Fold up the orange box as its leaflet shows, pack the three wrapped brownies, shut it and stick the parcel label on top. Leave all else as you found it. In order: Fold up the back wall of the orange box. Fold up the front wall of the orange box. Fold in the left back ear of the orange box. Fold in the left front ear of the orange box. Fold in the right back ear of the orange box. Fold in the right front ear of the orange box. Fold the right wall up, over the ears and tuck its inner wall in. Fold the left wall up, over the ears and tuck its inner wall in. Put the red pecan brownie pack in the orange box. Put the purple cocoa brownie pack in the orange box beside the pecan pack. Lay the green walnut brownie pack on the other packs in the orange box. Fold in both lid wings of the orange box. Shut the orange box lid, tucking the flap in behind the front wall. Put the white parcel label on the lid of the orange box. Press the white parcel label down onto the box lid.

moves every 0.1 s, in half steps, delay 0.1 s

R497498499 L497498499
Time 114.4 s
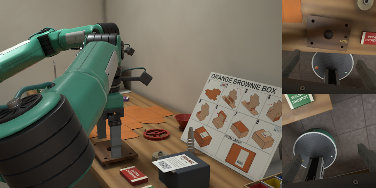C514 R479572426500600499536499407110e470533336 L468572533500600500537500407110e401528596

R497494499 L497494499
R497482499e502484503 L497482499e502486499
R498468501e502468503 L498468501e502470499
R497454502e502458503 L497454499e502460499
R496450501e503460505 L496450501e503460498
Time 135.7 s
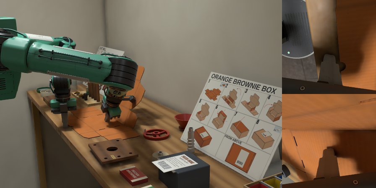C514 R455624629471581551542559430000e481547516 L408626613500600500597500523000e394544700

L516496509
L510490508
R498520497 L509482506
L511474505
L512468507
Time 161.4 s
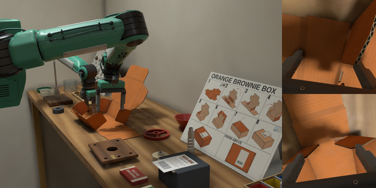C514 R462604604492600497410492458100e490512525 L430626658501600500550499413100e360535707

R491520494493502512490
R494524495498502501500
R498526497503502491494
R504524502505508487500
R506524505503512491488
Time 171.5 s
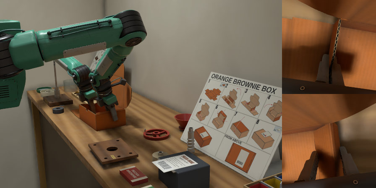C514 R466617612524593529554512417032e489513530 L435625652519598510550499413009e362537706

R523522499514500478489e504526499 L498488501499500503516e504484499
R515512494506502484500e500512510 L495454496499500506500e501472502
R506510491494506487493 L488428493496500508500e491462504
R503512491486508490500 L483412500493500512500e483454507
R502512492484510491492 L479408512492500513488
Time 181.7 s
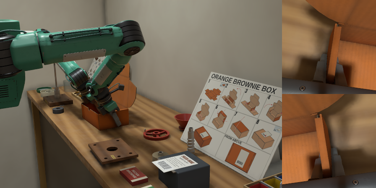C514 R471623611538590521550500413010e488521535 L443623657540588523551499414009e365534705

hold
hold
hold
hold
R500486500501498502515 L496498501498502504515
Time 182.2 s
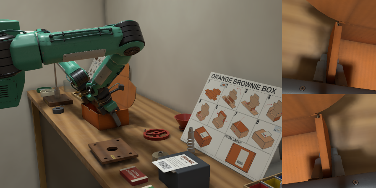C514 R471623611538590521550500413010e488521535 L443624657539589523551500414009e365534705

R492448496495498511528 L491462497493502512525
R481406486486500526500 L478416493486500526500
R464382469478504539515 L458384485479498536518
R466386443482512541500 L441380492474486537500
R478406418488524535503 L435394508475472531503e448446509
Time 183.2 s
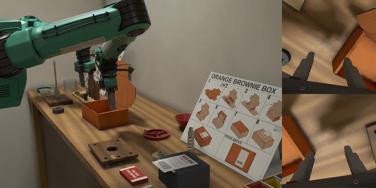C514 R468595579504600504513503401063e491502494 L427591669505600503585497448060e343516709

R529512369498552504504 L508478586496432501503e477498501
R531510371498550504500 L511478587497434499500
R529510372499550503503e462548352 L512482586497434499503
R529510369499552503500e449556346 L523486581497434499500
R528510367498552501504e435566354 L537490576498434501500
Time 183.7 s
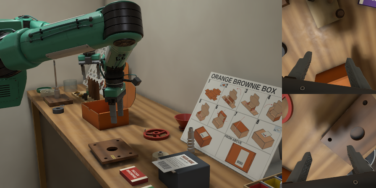C514 R475598546502600503467503406070e482511455 L430586692503600501600497507066e339516709

R529510369497550502500 L548494571498434501500
R529510369497550502503 L552500569500434500505
R529508372498550501500 L555506567499434498500
R527510373498550501503 L556512561499434498503
R527522376498550501500 L560526553500434500500e578508486
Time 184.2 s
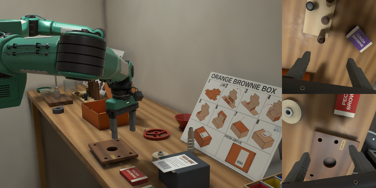C514 R483601513501600501428502430080e457525422 L444586711502600501578498563074e353516708

R525536387497546502500 L564540541500434500503e584510482
R516550424498530501500 L565548536500434500500
R507558464497512499500 L565554536500434500503
R500540490 L561566533500438500500
R498514501499500498500 L556578530500444500500
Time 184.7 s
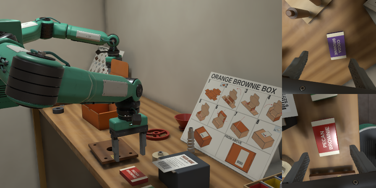C514 R487612492500600500412500453080e446530414 L461597722500600500528500596080e374522702

L534578518500462500500
L513566505502484499500
L500540500502496499500
L497514499
hold
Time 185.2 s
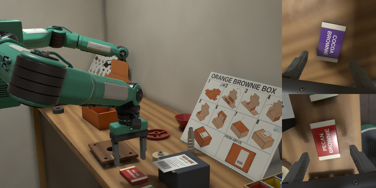C514 R487613493500600500412500453080e446530414 L468613725499600500505500600080e383530698

hold
hold
hold
hold
R497496499
L498498501
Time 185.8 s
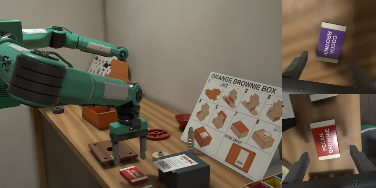C514 R487613493500600500412500453080e446530414 L468613725499600500505500600080e383530698

hold
hold
R504518495500500500497
R509536492
R509548492500500500497
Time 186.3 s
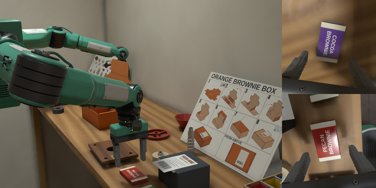C514 R488616492500600500412500453077e447530415 L468613725500600500505500600080e383531698

R505548494500498500500
R502538496500498500497
R499524498500500500500
R497510499500502500497
hold
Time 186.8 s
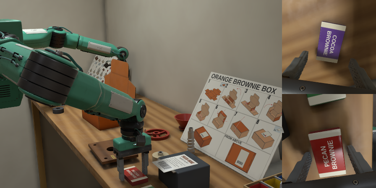C514 R490625491499600500412499453068e451530417 L468613725499600500505500600080e383530698

hold
R497498499500498500497
hold
R498498501500500500497
hold
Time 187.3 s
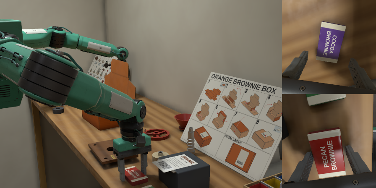C514 R490625491499600500412499452062e451530417 L468613725500600500505500600080e383530698

R497498499500500500497
hold
R497498499500500500497
hold
R498498501500500500497
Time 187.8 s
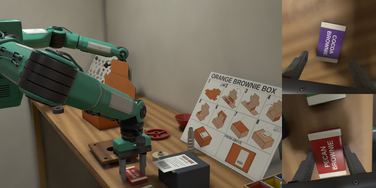C514 R489625491499600500412499452056e451530417 L468613725500600500505500600080e383531698

hold
hold
hold
R497474499
R498444501
R497412507501498497500
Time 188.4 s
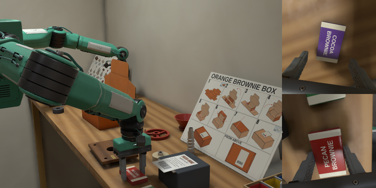C514 R490622491499600500412499452054e449530416 L468613725499600500505500600080e383531698

R495396521500494500500
R484416559500482500500
R476448596500468500500
R472474616500460500500
R469484622500458500500
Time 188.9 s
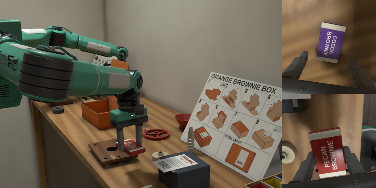C514 R486603505500600500421500438054e458526422 L468613725500600500505500600080e383531698

R468488623501458502500
R467488619501460502500
R467488619503460501500
R467488619503458501500e577482624
R468488621502458499500e570478631
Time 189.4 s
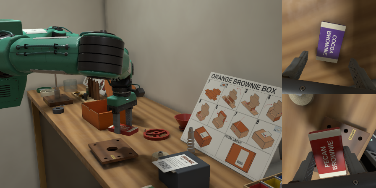C514 R479600536499600500449499414054e481521450 L468613725500600500505500600080e383530698

R468488621500458500500e560484635
R468488621503458501500e547488637
R467488619503458501500
R466488617503460501500
R468488616500460500500
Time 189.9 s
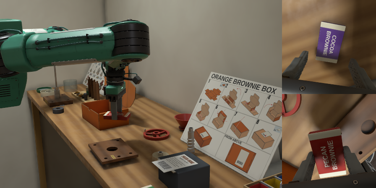C514 R471597568500600499486499401054e493517485 L468613725500600500505500600080e383530698

R470488617502458499500
R470488617503458501500e499498626
R468492616503460501500
R468496616502460499500
R469506615502458499500
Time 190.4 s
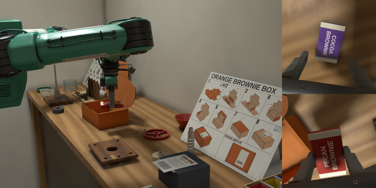C514 R465595596499600499519499402054e493517511 L468613726500600500505500600080e382530698

R469514611502460499500
R476520589502468499500
R481524561503476501500
R491516530503488501500
hold
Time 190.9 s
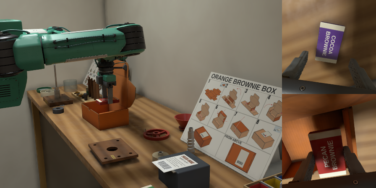C514 R457600623499600499550500413054e487524538 L468613726500600500505500600080e382530698

hold
hold
hold
hold
R499498496
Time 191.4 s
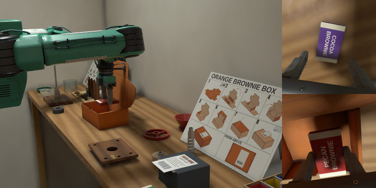C514 R457600623499600500550500413054e487524538 L468613726500600500505500600080e382530698

R501498494
hold
hold
hold
R498522497 L488516496500500500497
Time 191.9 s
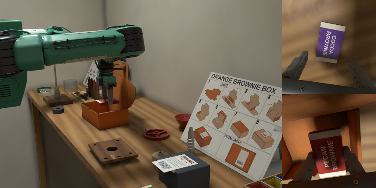C514 R458600623500600500550500413054e487524538 L468613726500600500505500600080e382530698

R498548497499498498500 L478536496499500498496
R498570497 L476552497
R498576497e495540511 L482554498502502499497
R499572496 L491542497e510524493
R499558496 L497524495500500500497e513516491
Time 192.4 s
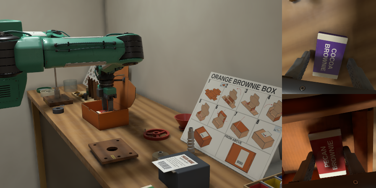C514 R458616623500600499551499414054e486531540 L464624726500600500506500600073e380535699

R498540497 L499506496e516508492
R498526497500500500510 L498500497500500500497
R499510498
L498496497500500500497
hold
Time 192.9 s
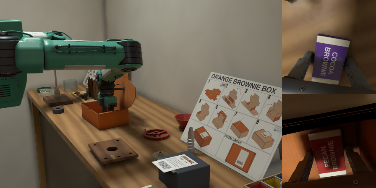C514 R458624623500600499551499414064e485536541 L464626725500600500506500600064e381536699

L498498497500500500497
hold
L499496498502500499497
hold
L499496496500500500497
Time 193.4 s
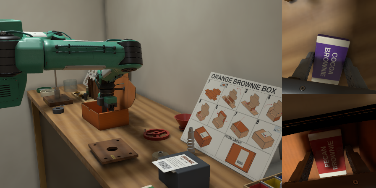C514 R458624623500600499551499414064e485536541 L464626725501600500506500600058e380536699

hold
L499498496500500500497
R498484497 L499488498
R499452498 L499464498
R501416494502502499500 L498432497
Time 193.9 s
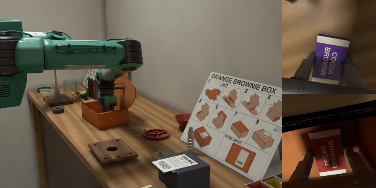C514 R458620623500600499551499414064e486534541 L464624725500600500506500600054e380534699

R503390486502506499500 L493400493500504500500
R506390467500516500504 L483384485500516500500
R518414430498538501500 L463388474500536500500
R527446397498556501503 L446404464500552500500
R533468381500564500500 L436416456501562502500
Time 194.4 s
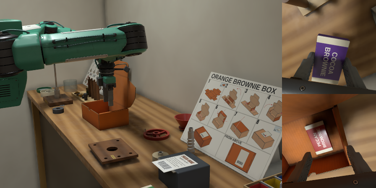C514 R461597610500600500528499404071e491520525 L457598721501600500528500596054e367521705

R532480377500564500504e520478383 L433428451501566502500
R533492374498566501500e513484377 L431442445500568500500
R531500375498566501503e505490376 L431458438498568501500
R533506374498566501500 L431478426499568503500e442490508
R534506375500566500504 L434494417499568503500e450492505
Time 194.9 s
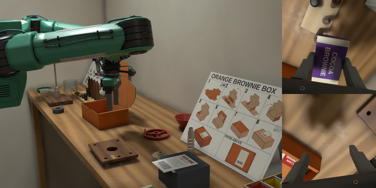C514 R469595578500600500469500405078e494516492 L439585706501600500578499563054e347515708

R533504374500566500500 L439502411500568500500
R530506373498566501503 L450508406500566500500
R533504374497566499500 L466514400498566501500
R534506375497564499504 L478520396499566503500
R534506375500564500500e439512377 L485522396499568503500
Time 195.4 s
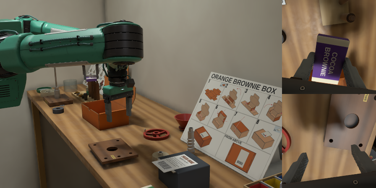C514 R477597549500600500424500435089e487518463 L428587685501600500599499513054e339515709

R533504374500566500503 L489522394500568500500
R531504375499566498500 L495522397500566500500
R530504376497564499504 L510522401500566500500e571498491
R531504375498564501500 L535520413500566500500e594496482
R534504375497566499503 L556520419498566501500e609500475
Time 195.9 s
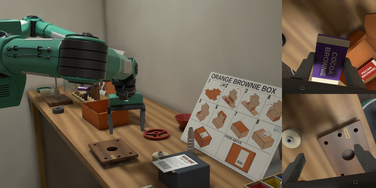C514 R486598514500600500400500495096e462524426 L430594656501600501586500448054e355516707

R532506377499566498500 L569522424498566501500e611502468
R531504378499566498504 L568524430500562500500e603510466
R530502376499564498500 L554528444500548500500e584514467
R530500376499564498503 L535524462500534500500e558512475
R527504376497566499500 L513514484499516498500e525512490
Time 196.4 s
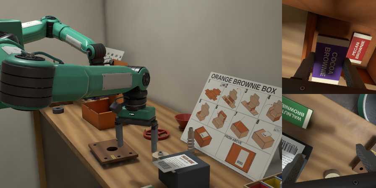C514 R495600481500600500415500552106e437532409 L445601640499600500551501414054e379518699

R527506380497564499504e440512476
R526518386499562498500e453512484
R523536402499552498500e469512490 L497502502
R515552439499530498500e494500499 L500498500
R505554475499512498500e507500503
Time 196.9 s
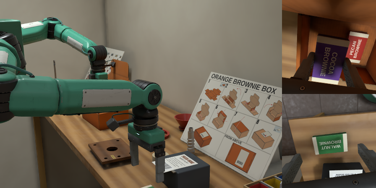C514 R501608455500600500449500586110e425535405 L446601640500600500550500413054e379519699

R499530496499504498500
hold
hold
R497496502500498500500
hold
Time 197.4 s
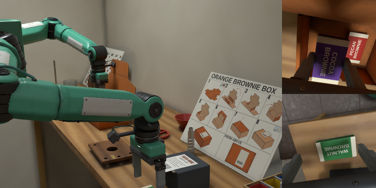C514 R501612455500600500450500587110e425535405 L446601640500600500550500413054e379519699

hold
hold
hold
R495496503 L497498502
hold
R495498503 L497498502
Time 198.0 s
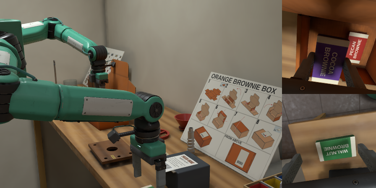C514 R501612455500600500450500586110e426535405 L446601640500600500550500413054e379519699

R497498502
hold
hold
R501508509 L498514501
R505526521 L502538503
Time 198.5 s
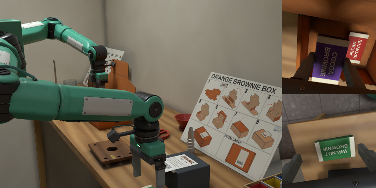C514 R501613456500600500450500586110e426535405 L446602640500600500550500413054e379519699

R508542526 L503562505501502502500
R507552524500498500497 L506576505e524536489
R503548515e537490516 L502576503e519536489
R499532506500500500497e523486509 L499566503e514534493
R497512502e517486508 L496548501
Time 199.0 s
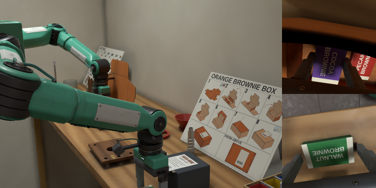C514 R503624460500600500449500586104e435532408 L447620641499600500549500413054e384528698

R494506499500500500497e509498503 L494536502500500500510
L498514501
R497498499500500500497 L498504501
hold
R498496501500500500497
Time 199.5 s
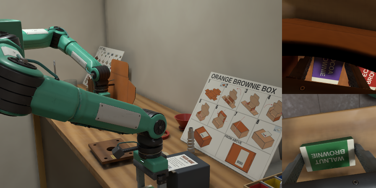C514 R503625460499600500449500586098e436532409 L447625641499600500549500413064e385531697

hold
R498496501500500500497
hold
R496480501 L497478499
R492456498 L497446499
R487424499499498498500 L497414502501498497500
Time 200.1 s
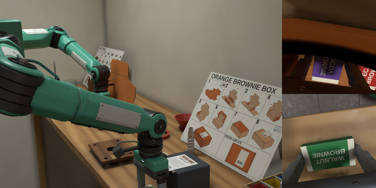C514 R503623460499600500449500586094e434532408 L447622641499600500549500413064e384528698

R478394503497494499500 L493394504499494498497
R466400532498478501500 L480398521500482500500
R456432574499456503500e512504507 L464418544500462500497e442454522
R451462606498442504500 L452442561500446500500
R453478619498436504500 L445458569498440501497
